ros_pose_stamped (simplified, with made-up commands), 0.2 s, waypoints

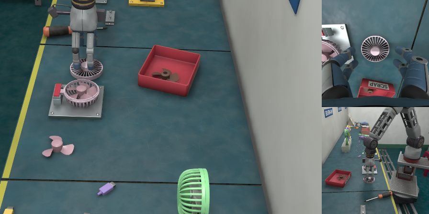R 727 -312 58, 0 0 -100, 92 39 0, 92, tips 18 -54 147, 18 54 147, -18 54 147, -18 -54 147. Base. Camera -259 -864 839, 72 24 -65, 36 -93 6
pose: {position: {x: 0.7270, y: -0.3118, z: 0.0583}, orientation: {x: -0.553, y: -0.833, z: 0.000, w: 0.001}}
gripper: {position: 0.0917}
thumb: {thumb_x: 0.0184, thumb_y: -0.0540, thumb_z: 0.1466}
index: {index_x: 0.0184, index_y: 0.0537, index_z: 0.1468}
middle: {middle_x: -0.0184, middle_y: 0.0536, middle_z: 0.1466}
ring: {ring_x: -0.0184, ring_y: -0.0537, ring_z: 0.1470}
base: {forward: 0.0000, left: 0.0000, turn_left: 0.000}

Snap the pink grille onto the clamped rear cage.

pose: {position: {x: 0.7271, y: -0.3119, z: 0.0285}, orientation: {x: -0.552, y: -0.834, z: -0.001, w: 0.000}}
gripper: {position: 0.0920}
thumb: {thumb_x: 0.0184, thumb_y: -0.0533, thumb_z: 0.1465}
index: {index_x: 0.0184, index_y: 0.0542, index_z: 0.1467}
middle: {middle_x: -0.0184, middle_y: 0.0540, middle_z: 0.1465}
ring: {ring_x: -0.0184, ring_y: -0.0541, ring_z: 0.1469}
base: {forward: -0.0005, left: -0.0002, turn_left: 0.000}
